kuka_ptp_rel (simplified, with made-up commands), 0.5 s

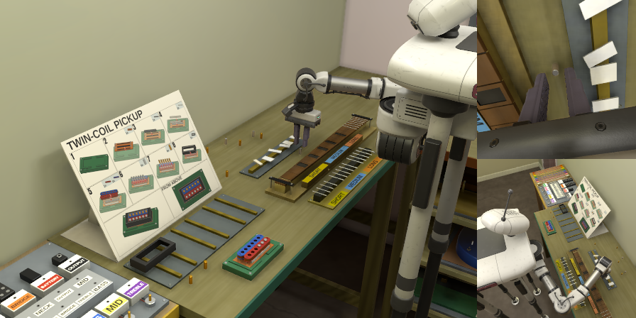R joints 85 90 -86 113 -88 94 -62, 637 -219 46, 0 0 -100, 100 0 0, 21. Torso joints 662. Base. Camera -175 1440 910, 48 -75 -45, -83 -55 3

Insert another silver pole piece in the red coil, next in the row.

PTP_REL {A1 0.23, A2 -0.87, A3 -1.38, A4 0.44, A5 -1.33, A6 -0.93, A7 0.14}
